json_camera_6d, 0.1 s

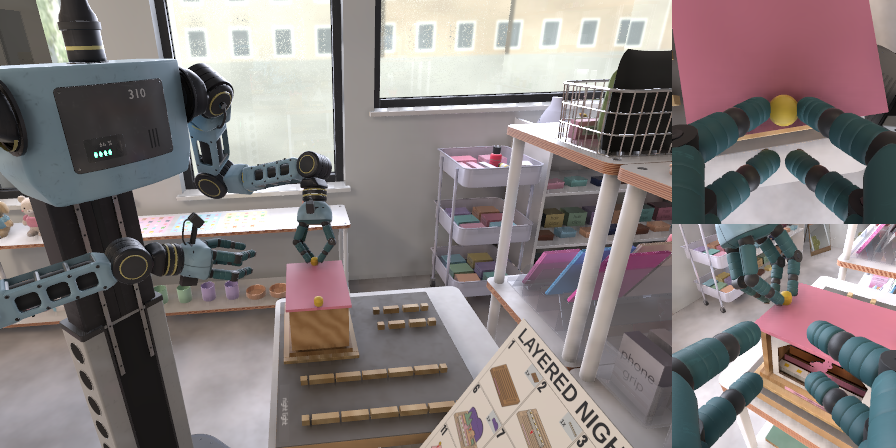R -194 71 892, 76 4 65, 61 29 -73, 27, tips 18 -21 131, 19 21 131, -19 22 131, -19 -22 131. L -50 80 1032, 2 100 -7, -100 2 9, 14, tips 19 15 131, 19 -15 131, -19 -10 129, -19 9 129. Base. Camera 637, -2 -92 -39
{"right": {"position": [-0.194, 0.071, 0.892], "rotation": [0.218, -0.955, -0.201, 0.612, 0.294, -0.734], "gripper": 0.027, "thumb": [0.018, -0.021, 0.131], "index": [0.019, 0.021, 0.131], "middle": [-0.019, 0.022, 0.131], "ring": [-0.019, -0.022, 0.131]}, "left": {"position": [-0.050, 0.080, 1.032], "rotation": [-0.091, -0.070, -0.993, -0.996, 0.021, 0.090], "gripper": 0.014, "thumb": [0.019, 0.015, 0.131], "index": [0.019, -0.015, 0.131], "middle": [-0.019, -0.010, 0.129], "ring": [-0.019, 0.009, 0.129]}, "base": [0.000, 0.000, 0.000]}

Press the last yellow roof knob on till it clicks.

{"right": {"position": [-0.193, 0.072, 0.892], "rotation": [0.219, -0.955, -0.202, 0.612, 0.296, -0.733], "gripper": 0.026, "thumb": [0.018, -0.021, 0.131], "index": [0.019, 0.022, 0.131], "middle": [-0.019, 0.022, 0.131], "ring": [-0.019, -0.023, 0.131]}, "left": {"position": [-0.050, 0.082, 1.033], "rotation": [-0.089, -0.069, -0.994, -0.996, 0.020, 0.088], "gripper": 0.011, "thumb": [0.019, 0.015, 0.131], "index": [0.019, -0.014, 0.130], "middle": [-0.019, -0.010, 0.129], "ring": [-0.019, 0.010, 0.129]}, "base": [0.000, 0.000, 0.000]}
